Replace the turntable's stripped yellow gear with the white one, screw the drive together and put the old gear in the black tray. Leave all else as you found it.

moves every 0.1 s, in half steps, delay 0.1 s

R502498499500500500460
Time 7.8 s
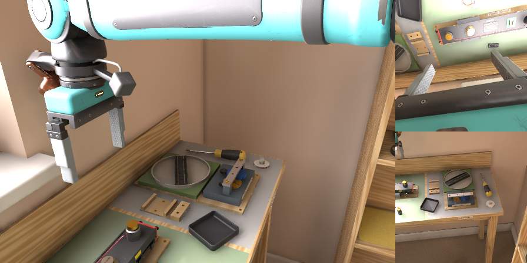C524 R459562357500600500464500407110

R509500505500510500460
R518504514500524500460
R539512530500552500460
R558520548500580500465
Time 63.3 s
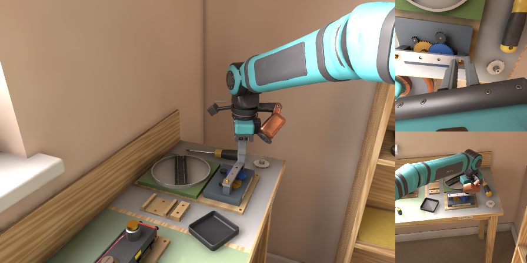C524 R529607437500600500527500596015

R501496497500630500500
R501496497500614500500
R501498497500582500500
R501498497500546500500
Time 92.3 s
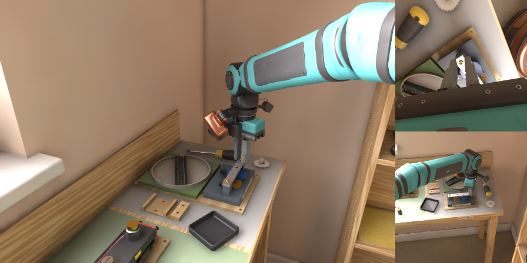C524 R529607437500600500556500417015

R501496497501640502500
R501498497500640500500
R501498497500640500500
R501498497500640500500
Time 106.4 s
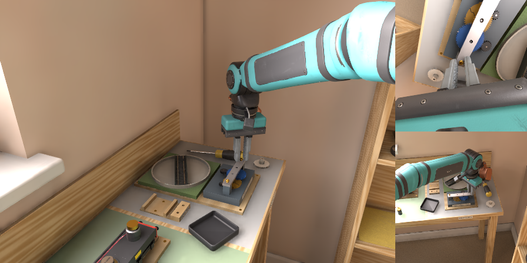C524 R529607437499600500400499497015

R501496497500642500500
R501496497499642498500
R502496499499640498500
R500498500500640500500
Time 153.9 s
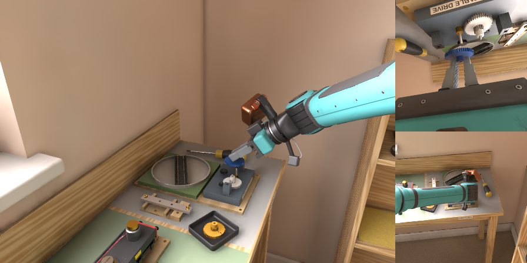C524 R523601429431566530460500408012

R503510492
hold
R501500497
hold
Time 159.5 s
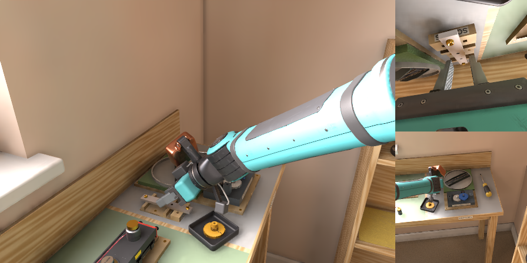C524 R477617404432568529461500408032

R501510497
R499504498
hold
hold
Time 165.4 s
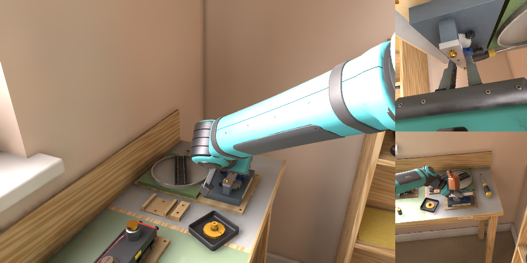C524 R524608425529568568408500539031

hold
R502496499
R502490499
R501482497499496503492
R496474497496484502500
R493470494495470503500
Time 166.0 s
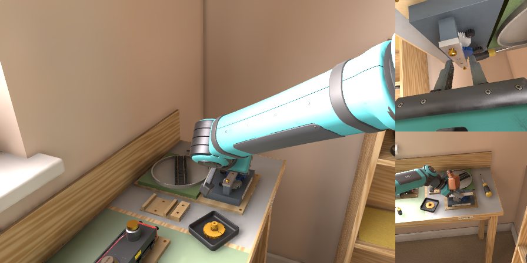C524 R524607425528568568408500538023

R489474492490454502500
R488484488488442503500
R486490489486436502500
R486492489487438502500
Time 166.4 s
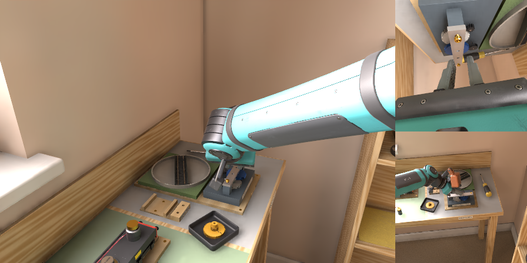C524 R522603424509573568401500512023

R489492490489442501500
R490492489491446500500
R490494489490448498500
R491494486490448498500
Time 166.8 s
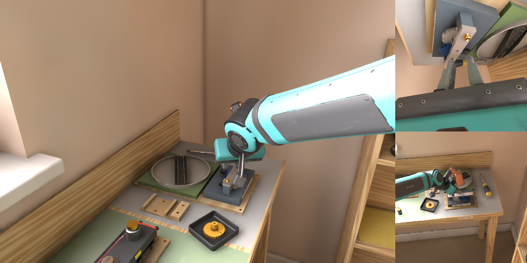C524 R520603423487577562402500479023

R490494487489446496500
R491494486489444496500
R490492485490440494500
R489492481490434494500
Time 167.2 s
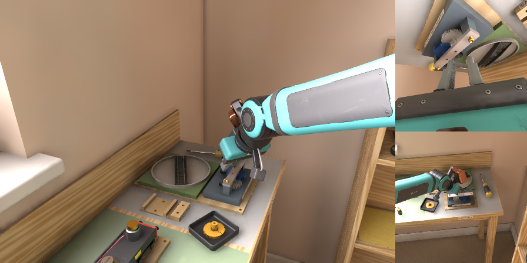C524 R518602421471582550414500450023

R490492478489426492500
R491494476488418488500
R492494475488408484500
R494492474491402482500
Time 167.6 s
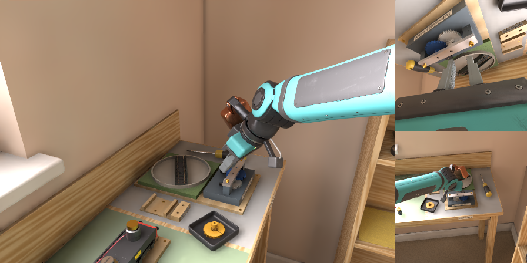C524 R516602417458587525449501414023

R496492473492400479500
R499492474495400480500
R501492475499400479500
R502492477500400478500
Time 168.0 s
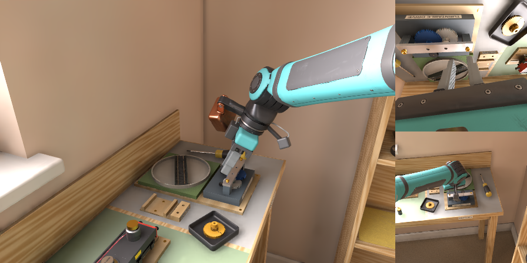C524 R516601413461592502498501400023

R503492479505400478500
R504492480508400479500
R505492482510400480500
R505492487514400482500
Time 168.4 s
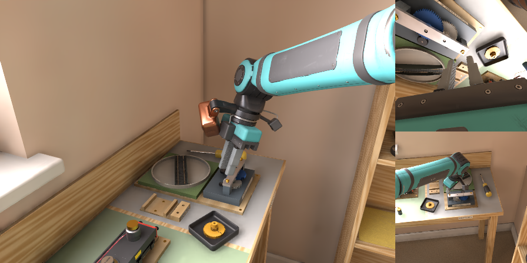C524 R516600410479597485560501420023

R506496490517400485500
R506500495519400489500
R506504499520402491500
R505506502521402492500
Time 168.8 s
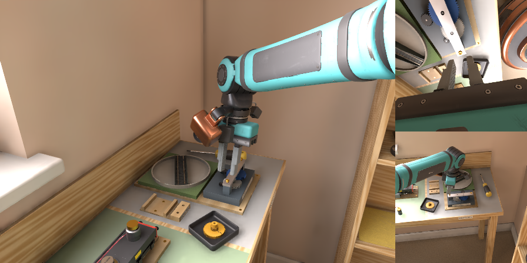C524 R517600409494599488592501461023

R504508503520404495500
R501510502517418499500
R503510501513434500500
R503510501510458502500
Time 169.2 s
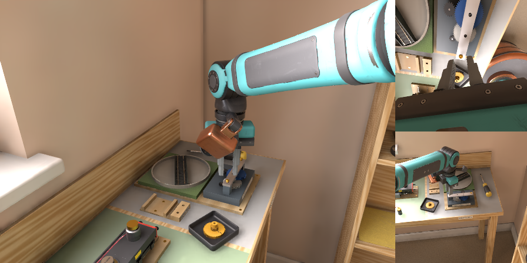C524 R517602410500600497599500513023

R502508499
hold
hold
hold
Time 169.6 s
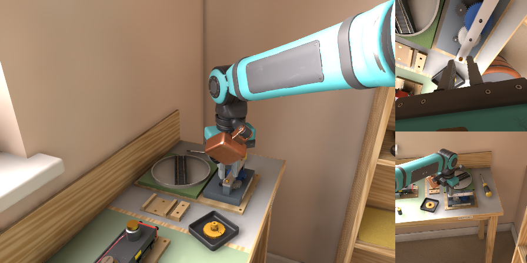C524 R517603410500600500596500527023

hold
R501502497500500500493
R501506497
R499510498
R499512498
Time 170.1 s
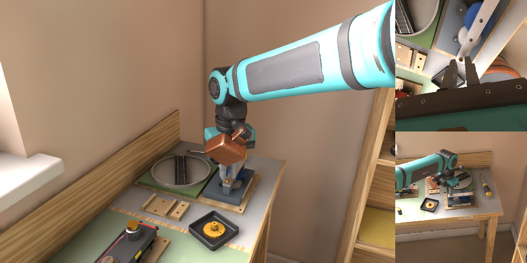C524 R517604410500600500596500527016

R502512499
R502508499
hold
hold
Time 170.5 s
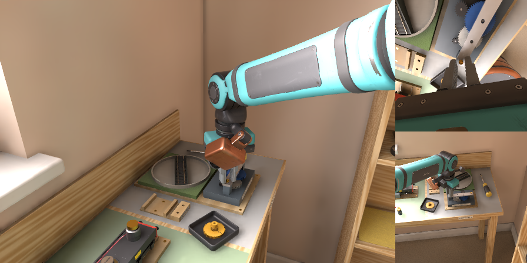C524 R517606410500600500596500527016

hold
R501498497500500500484
hold
hold
hold
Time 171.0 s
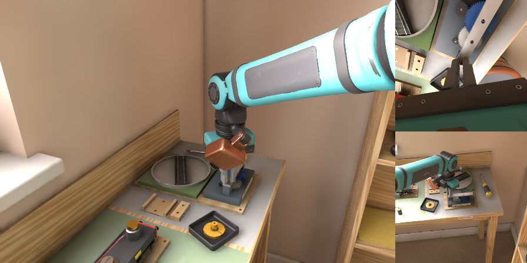C524 R517607410500600500596500527008

R501496497500504500500
R501496497500526500500
R501496497500556500500
R501498497500592500500
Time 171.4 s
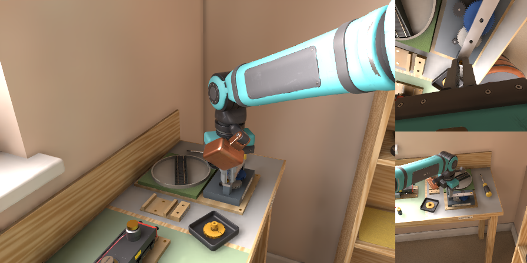C524 R517607410500600500599500514008

R501498497500618500500
R501498497500632500500
R501498497500638500500
R501498497500640500500
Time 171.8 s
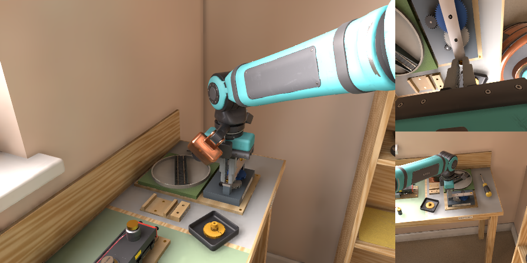C524 R517607410500600500583500444008

R501498497500640500500
R501498497500640500500
R501498497500640500500
R501498497500640500500
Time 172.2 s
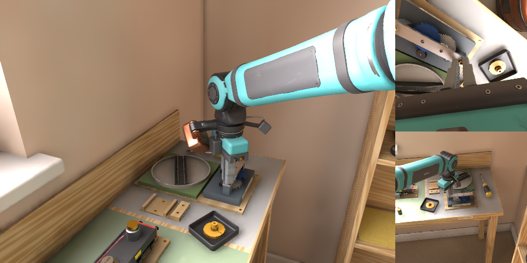C524 R517607410500600500504500400008

R501498497500640500500
R501498497500640500500
R501498497500640500500
R501498497500640500500
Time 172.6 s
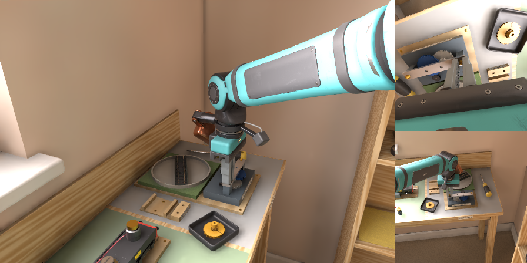C524 R517607410500600499437499422008

R501498497502640499500
R501498497502640499500
R501498497500640500500
R501498497500642500500
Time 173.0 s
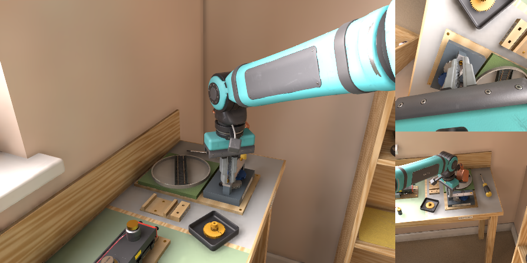C524 R517607410499600500400499494008

R502498499500642500500
R502498499500640500500
R502498499500640500500
R502498499500640500500
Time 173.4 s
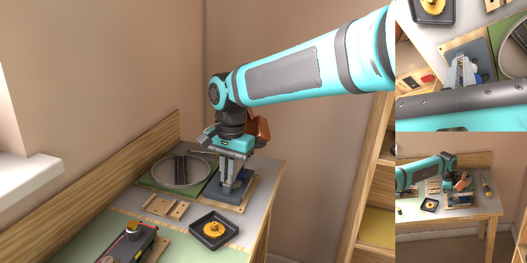C524 R517607410499600501428499570008

R502498499500640500500
R501498497500640500500
R501498497500640500500
R501498497498642501500
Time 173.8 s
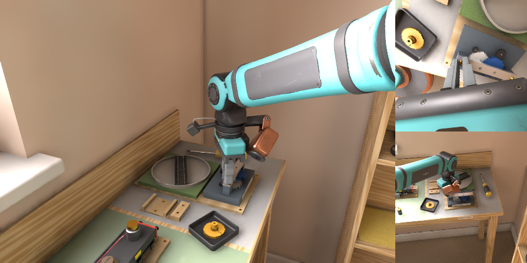C524 R517607410500600501503499600008

R501498497498638501500
R501498497498622501500
R501498497500594500510
R501498497500536500507
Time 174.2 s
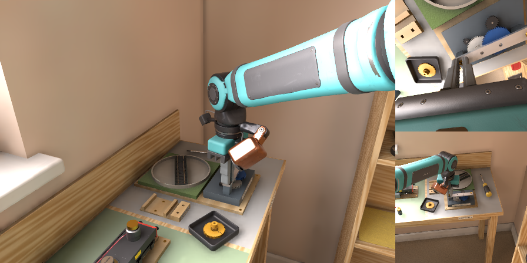C524 R517607410500600500569500572015

R501498497500474500500
R502496499500418500500
R502496499500384500500
R501496497500368500500
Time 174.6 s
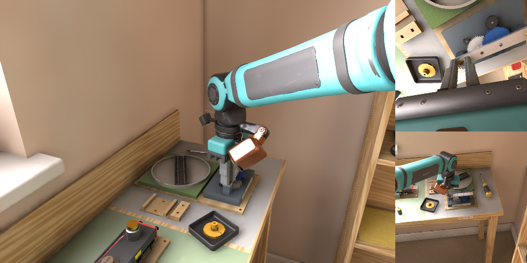C524 R517607410500600500543500590015

R501498497500362500500
R501498497500360500500
R501498497500358500500
R501496497501358502500
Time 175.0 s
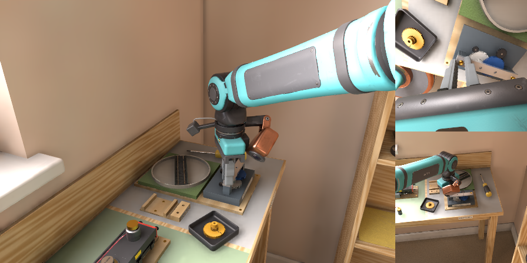C524 R517607410500600500463500593015

R501496497503360501500
R501496497503360501500
R501496497502360499500
R499498498500360500500
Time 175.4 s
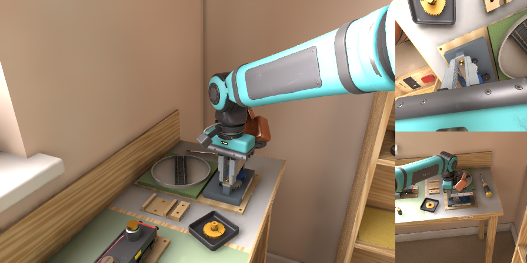C524 R517607410500600500407499536015

R500498500500360500500
R502498499500360500500
R501496497502360499500
R501496497501360502500
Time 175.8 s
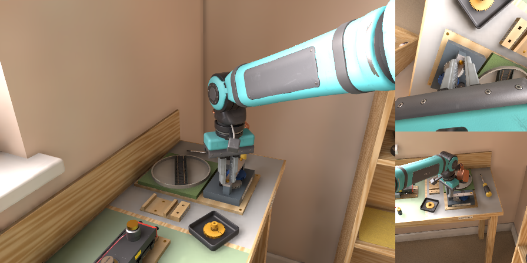C524 R517607410500600500411500455015

R501496497501360502500
R501498497500360500500
R501498497500360500500
R501496497500360500500
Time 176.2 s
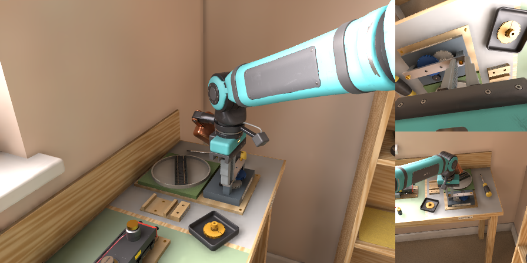C524 R517607410500600500473500404015

R502496499500360500500
R502496499500358500500
R501498497500358500500
R501498497500360500500
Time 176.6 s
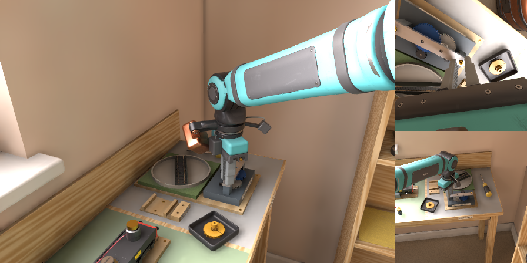C524 R517607410500600500553500415015

R501498497500360500500
R501496497500360500500
R501496497500362500500
R501496497500378500500
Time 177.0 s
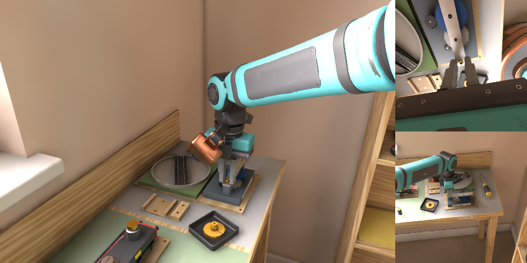C524 R517607410500600500598500481015

R502498499500402500500
R502498499500438500500
hold
R501496497500490500500
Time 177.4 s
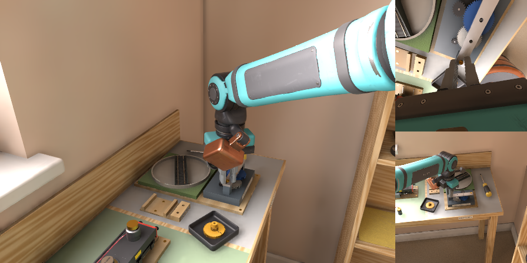C524 R517607410500600500596500526015

hold
hold
hold
R499498498500528500485
R499498498500558500500
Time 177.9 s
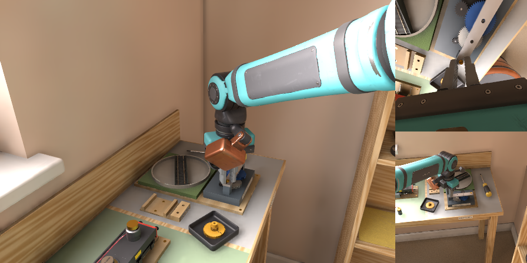C524 R517607410500600500596500526015

R501498497500594500500
R501498497500618500500
R501498497500632500500
R501498497500638500500
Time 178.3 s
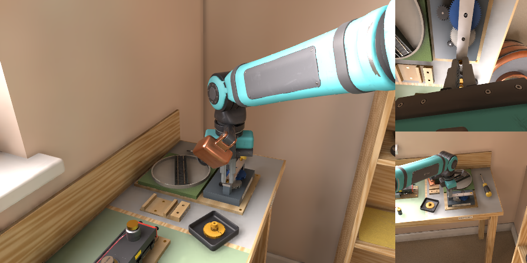C524 R517607410500600500593500462008

R501498497500640500500
R501498497500640500500
R501498497501640502500
R501498497501640502500
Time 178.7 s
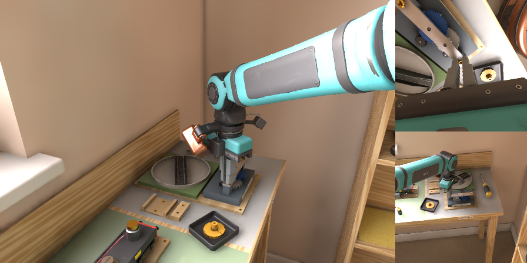C524 R517607410500600500535500406008

R501498497500642500500
R501498497500642500500
R501498497500640500500
R501498497500640500500
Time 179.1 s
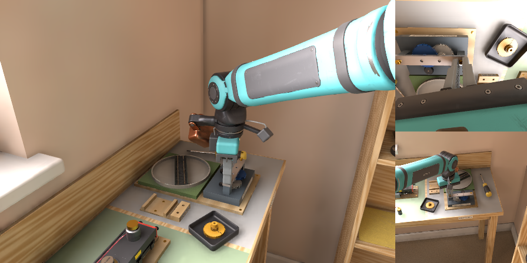C524 R517607410499600500463500407008

R501498497500640500500
R501498497500640500500
R501498497500640500500
R501498497500640500500
